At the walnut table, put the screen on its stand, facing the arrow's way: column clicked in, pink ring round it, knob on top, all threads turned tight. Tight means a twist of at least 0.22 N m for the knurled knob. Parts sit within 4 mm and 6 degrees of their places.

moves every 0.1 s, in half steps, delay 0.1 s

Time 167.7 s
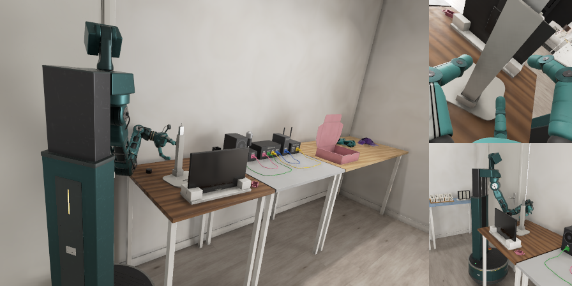C516 R453615605578532446443499418093t500445652i547527653m453527653e398632567

R493484505508498512500
R496490502506498508500
hold
R500498500
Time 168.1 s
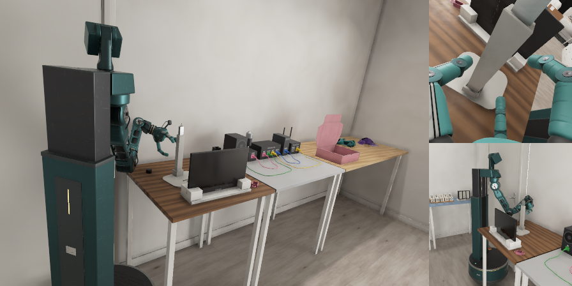C516 R451612606576542450445500416093t500445652i547527653m453527653e398631570

hold
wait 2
R500494500
R500486500e500486500
R500476500e500474500
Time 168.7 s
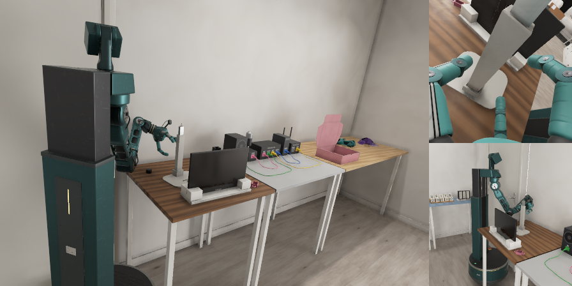C516 R451611606576542450445500416093t500445652i547527653m453527653e398630570

R500468500e500464497
R500460500e500460500
R500450500e499456504
R500448500e500456506
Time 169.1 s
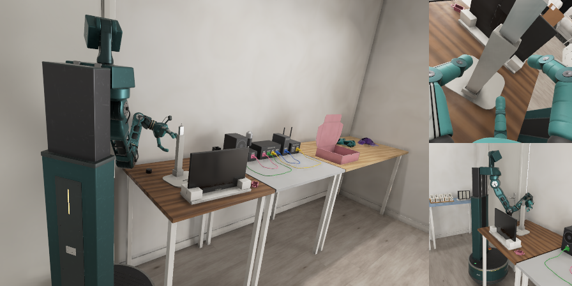C516 R451603606576542450445500416093t500445652i547527653m453527653e398621571

R500452500e499456504
R500460500e500458500
R500462500e500458497
R500456500e500456500
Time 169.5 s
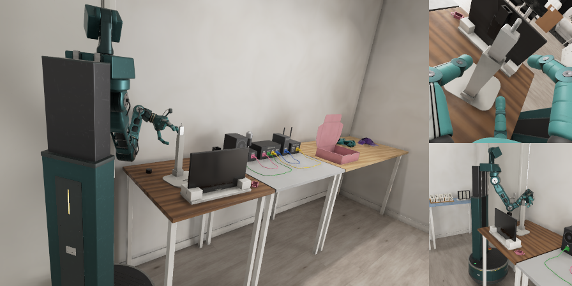C516 R451593606576542450445500416093t500445652i547527653m453527653e398612571

R500456500e500456500
R500458500e500458500
R500460500e501460498
R500458500e500458500
